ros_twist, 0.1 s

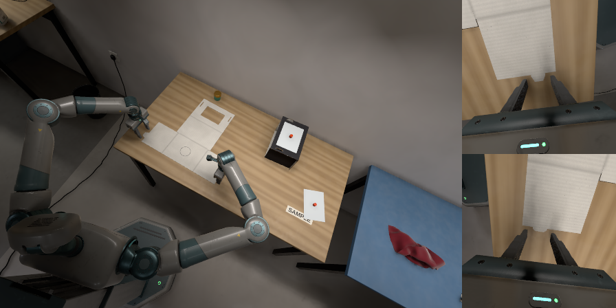R 571 -391 29, 0 0 -100, 98 -22 0, 62. L 691 146 28, 0 0 -100, -98 22 0, 62. Base. Camera 146 -432 1214, 44 3 -90, 29 -95 11

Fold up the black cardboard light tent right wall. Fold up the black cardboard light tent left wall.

right_twist: {linear: {x: 0.012, y: 0.003, z: -0.024}, angular: {x: 0.00, y: 0.00, z: 0.00}}
right_gripper: {position: 0.062}
left_twist: {linear: {x: 0.007, y: -0.008, z: -0.029}, angular: {x: 0.00, y: 0.00, z: 0.00}}
left_gripper: {position: 0.062}
cmd_vel: {linear: {x: 0.000, y: 0.000}, angular: {z: 0.00}}
